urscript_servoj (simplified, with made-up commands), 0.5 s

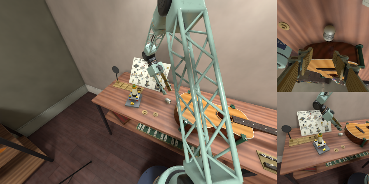R joints -4 43 96 -22 84 -21, 639 -85 137, -61 -42 -68, 58 -82 -1, 61. Torso joints 17. Base. Head -5 42. Camera 64 203 653, 74 -6 -67, -8 -100 0
servoj([-0.0685, 0.7446, 1.6825, -0.3853, 1.4746, -0.3594])
rq_move(167)
set_torso([0.017])
set_base([0.000, 0.000, 0.0000])
set_head([-0.0801, 0.7326])

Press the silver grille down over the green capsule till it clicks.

servoj([-0.0596, 0.8383, 1.6857, -0.4375, 1.4544, -0.3169])
set_base([0.000, 0.000, -0.0001])
